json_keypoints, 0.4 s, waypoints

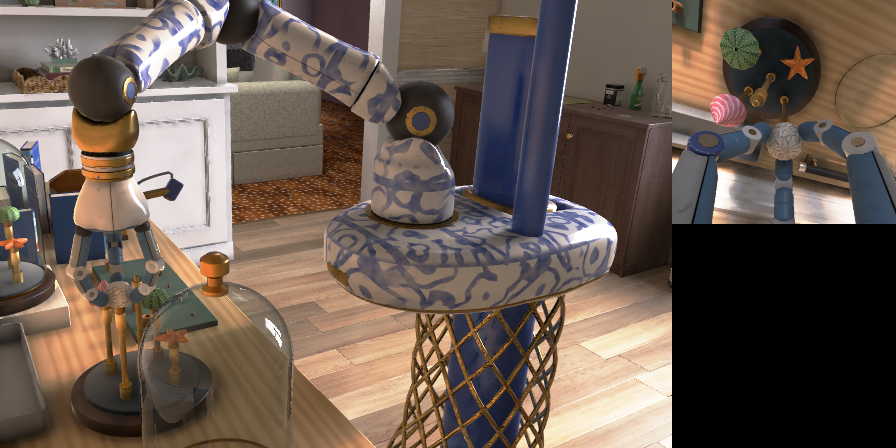R 568 66 185, 0 0 -100, 20 98 0, 30, tips 0 -22 146, 20 12 146, -20 11 146. Base. Camera 731 856 547, -49 -81 -33, -86 51 4
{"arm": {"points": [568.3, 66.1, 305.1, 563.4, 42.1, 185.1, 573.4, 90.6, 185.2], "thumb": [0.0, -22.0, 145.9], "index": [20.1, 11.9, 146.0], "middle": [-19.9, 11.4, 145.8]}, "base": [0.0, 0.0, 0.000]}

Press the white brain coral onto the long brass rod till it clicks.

{"arm": {"points": [568.3, 66.1, 305.0, 562.9, 39.4, 185.0, 573.9, 93.3, 185.1], "thumb": [0.0, -25.6, 146.4], "index": [22.8, 13.3, 146.4], "middle": [-22.7, 13.1, 146.3]}, "base": [0.0, -0.1, 0.000]}
